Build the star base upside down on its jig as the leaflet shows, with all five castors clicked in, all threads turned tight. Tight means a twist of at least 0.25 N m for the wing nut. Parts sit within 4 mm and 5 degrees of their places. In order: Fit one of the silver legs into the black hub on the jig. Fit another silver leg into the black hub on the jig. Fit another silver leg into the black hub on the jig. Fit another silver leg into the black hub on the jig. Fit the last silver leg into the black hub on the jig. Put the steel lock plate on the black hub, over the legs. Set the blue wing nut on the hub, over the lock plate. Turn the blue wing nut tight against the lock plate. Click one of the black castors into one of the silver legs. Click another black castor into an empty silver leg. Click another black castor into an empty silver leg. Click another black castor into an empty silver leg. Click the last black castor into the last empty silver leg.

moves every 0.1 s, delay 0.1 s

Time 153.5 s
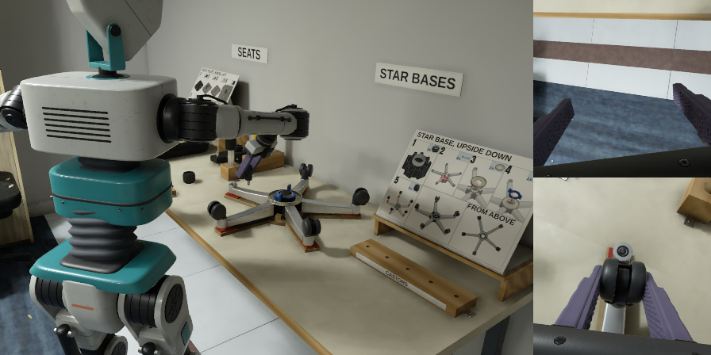C521 R479647646458584534563500578047e519574551 L359634620507592539575522437128e283585573

hold
R495499505
R488499511
R481499516
R478499519
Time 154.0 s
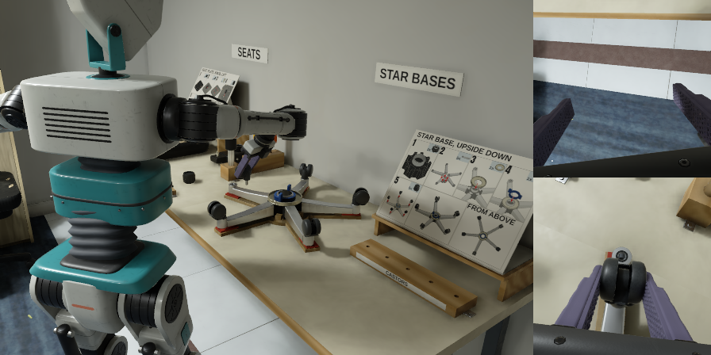C521 R477647648458584534563500578047e517574553 L359634620507592539575522437128e283585573

R478499519
R479500518
R484502514
R490505508
R496507504
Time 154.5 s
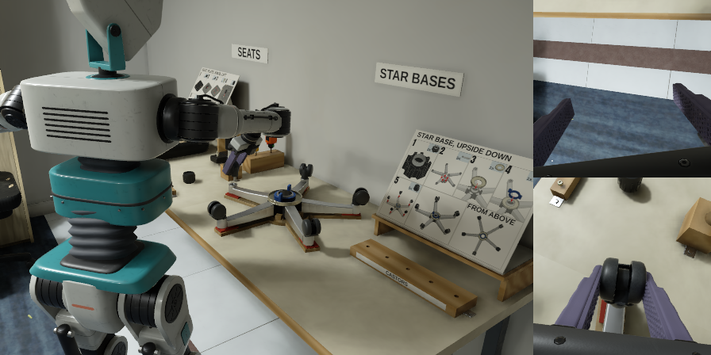C521 R465647657458584534563500578047e506575562 L359634620507592539575522437128e283585573

R499508501
R500509500
R500510500
R500511500
R501513500
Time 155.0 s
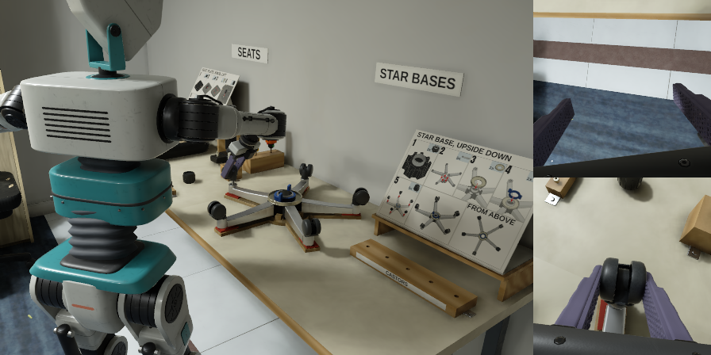C521 R464652658458584534563500578047e504578563 L359634620507592539575521437128e283585573

R500513500
R500513500500500499500
R500516499
R501522499
R501522499
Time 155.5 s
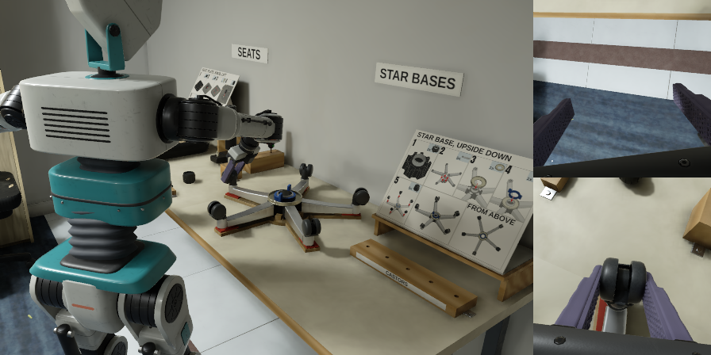C521 R464656658458584534563500577047e501580564 L359633620507592540575522437128e283584573

hold
hold
hold
R501511499
R501502499500500500515
R500500499
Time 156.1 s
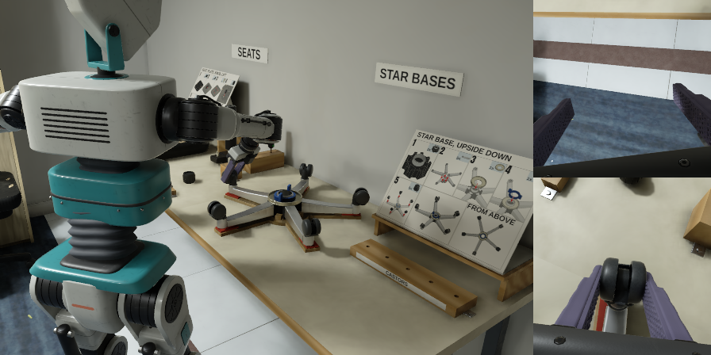C521 R464656659458584535563500578047e502580564 L359634620507592540575522437128e283585573

hold
R500499500
R500497501
R500483501
R500468498e511478499
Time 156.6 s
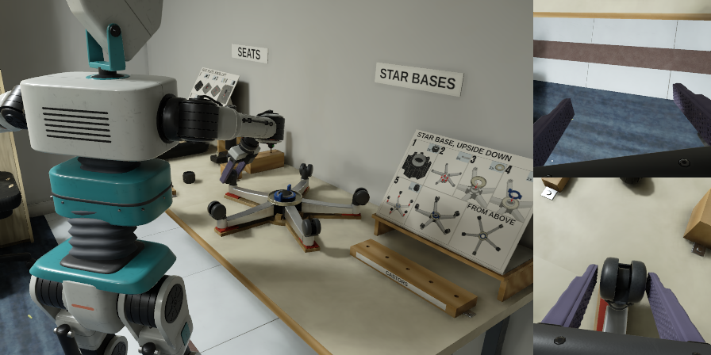C521 R464656658458584534563500577062e503580563 L359634620507592539575522437128e283585573

R498463490499502498500e518472493
R496465481498504497500e523471486
R494475468498508495500
R492486458497512493500
R490491450496515493500
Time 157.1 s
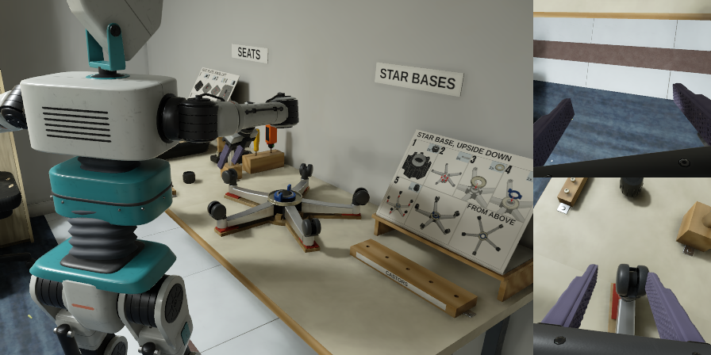C521 R463639650465586536569497573062e514565557 L359634620507592539575521437128e283584573

R489493444497517492500
R488495442498517491500
R489496443498517491500
R491497451499514493500
R492498462499508496500
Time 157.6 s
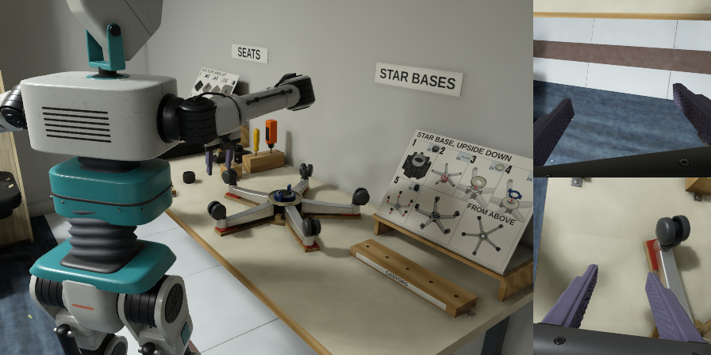C521 R458634620491591541587487548062e521551549 L359634620507592539575521437128e283584573

R494499475499503498500
R497500489
hold
hold
hold
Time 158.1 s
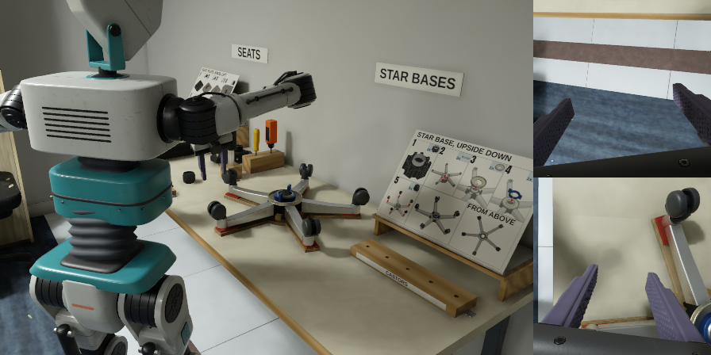C521 R456634608498591541589483542062e522550548 L359634620507592539575522437128e283584573

R500500500
hold
hold
hold
hold
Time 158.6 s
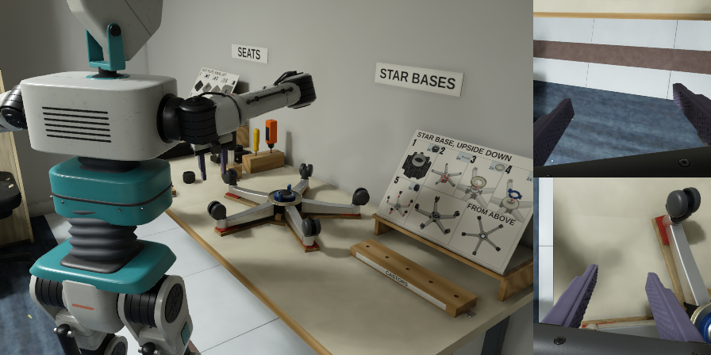C521 R456634608498591541589483542062e522550549 L359634620507592539575522437128e283584573

hold
hold
hold
hold
hold
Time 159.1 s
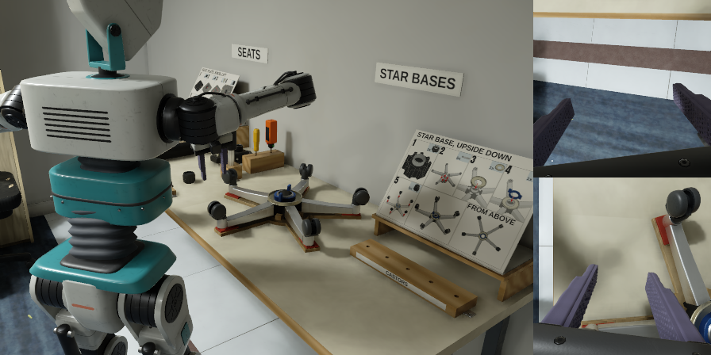C521 R456634608498591541589483542062e522550549 L359634620507592539575522437128e283584573

done
